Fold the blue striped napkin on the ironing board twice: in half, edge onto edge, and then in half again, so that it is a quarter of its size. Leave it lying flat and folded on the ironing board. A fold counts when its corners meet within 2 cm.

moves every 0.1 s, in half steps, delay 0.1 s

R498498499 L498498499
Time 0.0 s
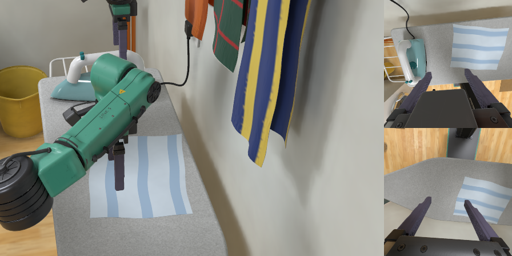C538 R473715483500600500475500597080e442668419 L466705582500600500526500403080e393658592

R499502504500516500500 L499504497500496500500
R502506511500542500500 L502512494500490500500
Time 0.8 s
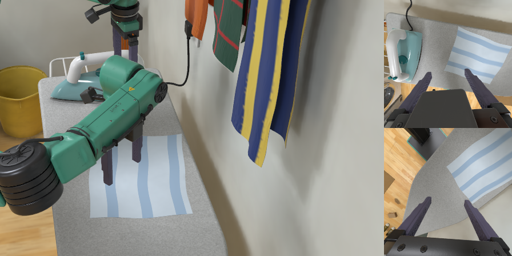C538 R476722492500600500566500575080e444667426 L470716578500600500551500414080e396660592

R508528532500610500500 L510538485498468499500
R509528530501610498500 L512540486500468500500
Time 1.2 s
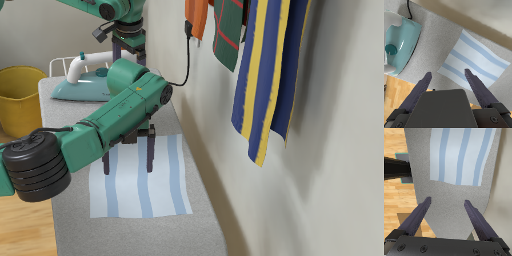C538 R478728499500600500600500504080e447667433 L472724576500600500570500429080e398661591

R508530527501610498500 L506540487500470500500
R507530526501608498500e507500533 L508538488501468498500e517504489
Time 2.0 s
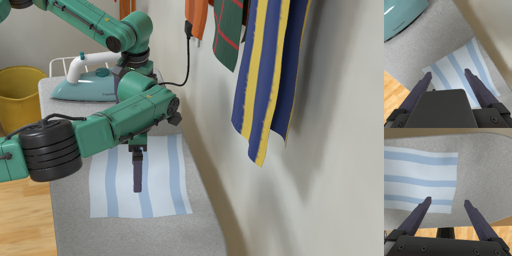C538 R482744510499600500490500400080e450669447 L476743571500600500596500472080e405666587

R503538514499608497500 L503540495501468498500e514526500
R502540511499610497500 L503542495501468498500
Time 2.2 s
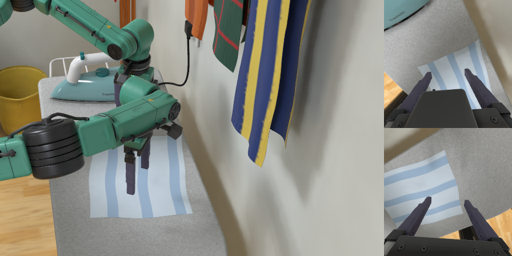C538 R482747512499600500462500408080e450670448 L477747571500600500598500481080e406666587

R501540510500610500500 L502542494498470499500
R500542507500610500500 L501542496500470500500
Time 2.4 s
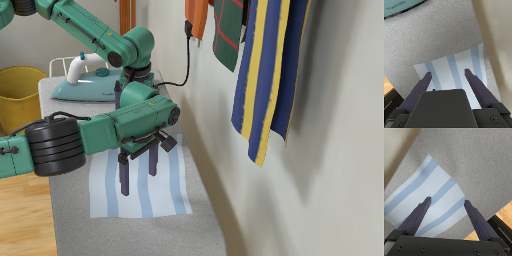C538 R483753513500600500422499438080e451672452 L477753570500600500600500495080e408670587

R501534503501596498500 L499536497501474498500
R499524502501574498500 L499524497501480498500
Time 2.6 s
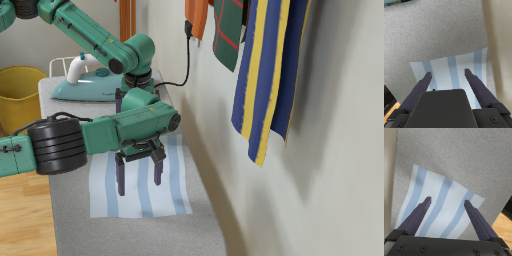C538 R483756514500600499407500463080e451673453 L478756570500600500600500503080e409671587

R497512498500544500500 L497512498500488500500e503516502
R497504498500518500500 Le504512501
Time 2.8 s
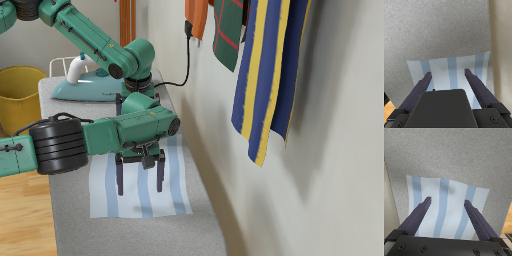C538 R483758514500600500401500486080e451673454 L478758570500600500600500510080e409672586

hold
L498498499
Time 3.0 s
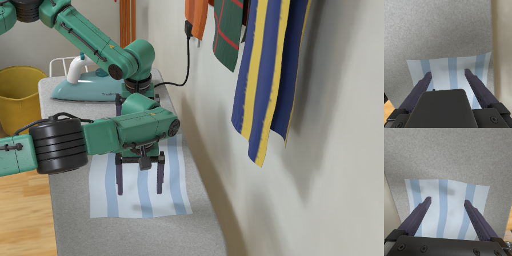C538 R483759514500600500401500490080e451673454 L478759570500600500599500511080e409673587

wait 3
R497496498 L495496497
hold
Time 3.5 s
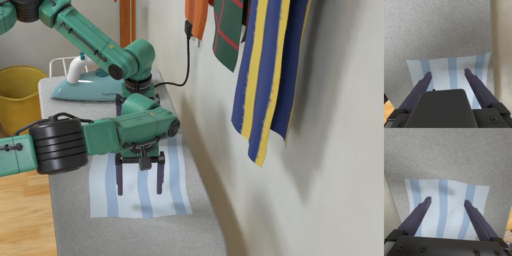C538 R483759514500600500401500490080e451673454 L478759570500600500599500511080e409673587

hold
R497498498
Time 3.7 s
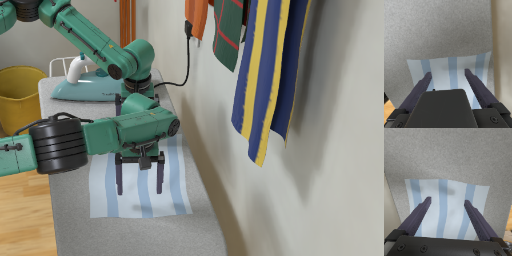C538 R483758514500600500401500489080e451673454 L477758570500600500599500511080e409673587

hold
R499504497e504516498 L498504499
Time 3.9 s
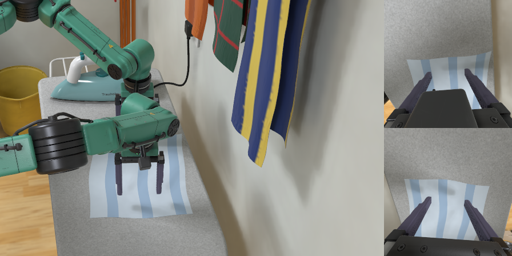C538 R483758514500600500401500489080e451673454 L478758570500600500599500511080e409673587

R501522496e507530497 L499522497
R502540494e507538500 L502540497
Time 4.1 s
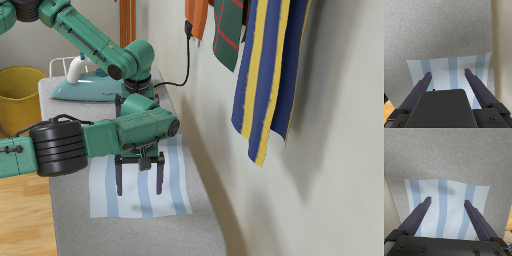C538 R483760513500600500401500489080e452676453 L478760570500600500599500511080e410674587

R502542497 L502540497
R501532498 L500532500
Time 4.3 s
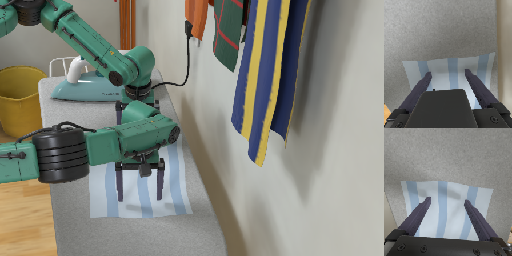C538 R483764513500600500401500490080e452678453 L478764569499600500599501511080e410675586

R497522501 L497522501
R496514499 L496514499
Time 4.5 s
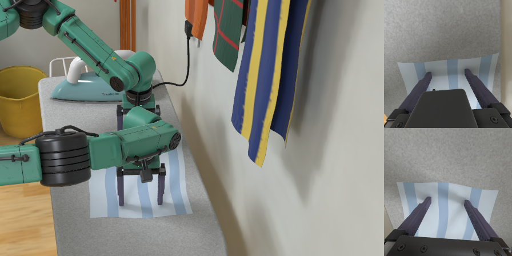C538 R484767513500600500401500489080e452680453 L478768569499600500599501511080e411677586

L496508499
R497508498500500500460 L497508498500500500460
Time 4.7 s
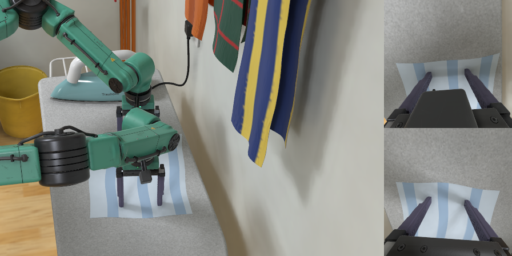C538 R484768513500600500401500490080e452681454 L478768569500600500599500511080e412678586

R497508498500500500490 L497508498500500500490
R497508498500500500490 L497508498500500500490
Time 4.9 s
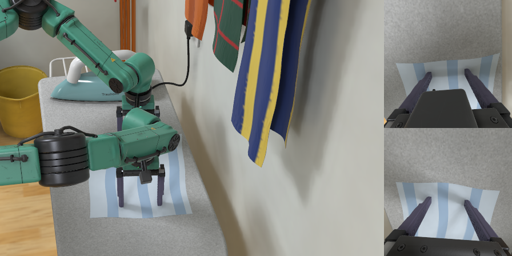C538 R483768513500600500401500489053e452681454 L478768569500600500599500510069e412678586

R501508498500500500490 L498508499500500500490
R501508498500500500490 L497508501500500500490
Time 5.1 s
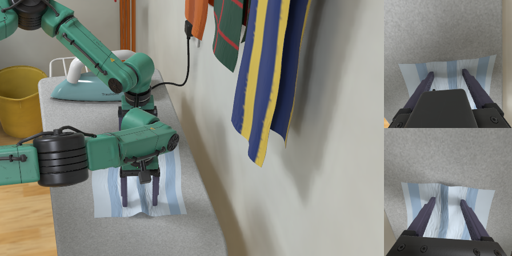C538 R484768513501600500401500490068e452681454 L478768569500600500599500510069e412678586

R497508498500500500490 L497508501500500500490
R498508499500500500490 L499508502500498500490
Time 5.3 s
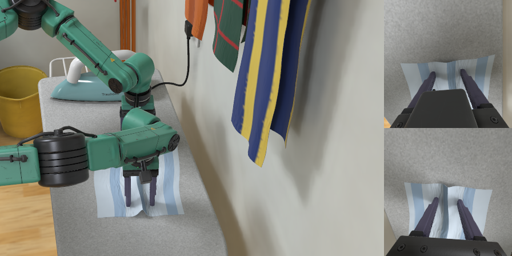C538 R484768513500600500401500490045e452681454 L478768569500600500599500510059e412678586

R498508499500500500490 L500508500500500500490
R498508499500500500490 L499508502500500500490
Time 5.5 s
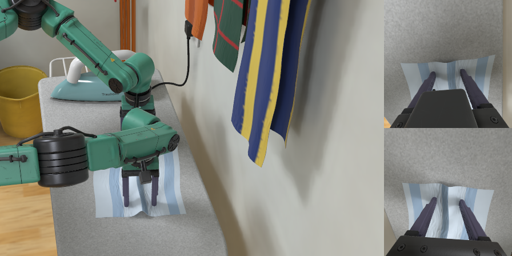C538 R484768513500600500401500490053e452681454 L478768569500600500599500511051e412678586

R499508497500500500490 L497508501500500500490
R499508497499500502490 L499508502500500500490
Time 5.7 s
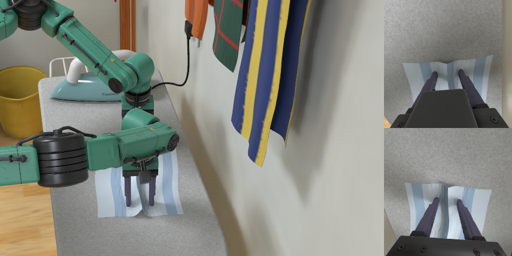C538 R484768513500600500401500490043e452681454 L478768569500600500599500511050e412678586

R498508499500500500490 L499508502500500500490
R498508499500500500490 L500508500500500500490
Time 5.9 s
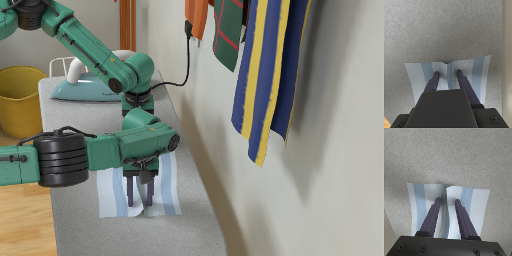C538 R484768513500600500401500490033e452681454 L478768569500600500599500511041e412678586

R498508499500500500490 L500508500500500500490
R498508499500500500490 L500508500500500500490
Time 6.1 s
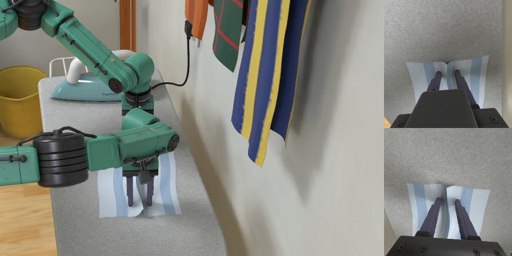C538 R483768513500600500401500490024e452681454 L478768569500600500599500511032e412678586

R501508498500500500490 L498508499500500500490
R501508498500500500490 L500508500500500500490
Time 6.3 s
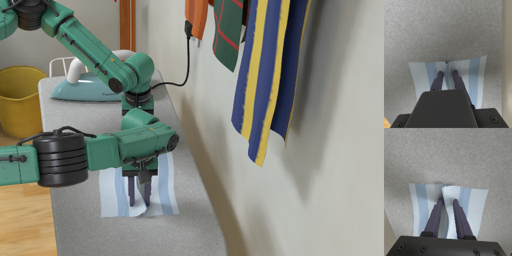C538 R483768513500600500401500490016e452681454 L478768569500600500599500511023e412678586

R501508498500500500492 L500508500500500500490
R501508498500500500493 L499508502500500500493
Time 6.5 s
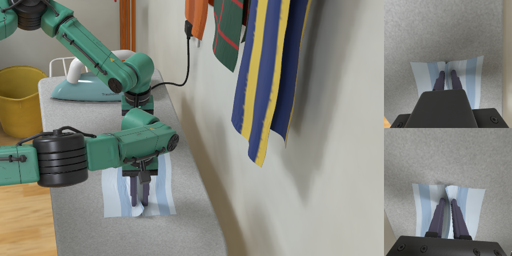C538 R483768513500600500401500490007e452681454 L478768569500600500599500511014e412678586

R501508498499500502495 L499508502500500500493
hold
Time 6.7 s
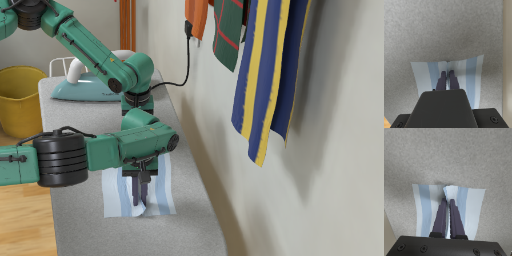C538 R483768513500600500401500490007e452681454 L478768569500600500599500510006e412678586

hold
hold
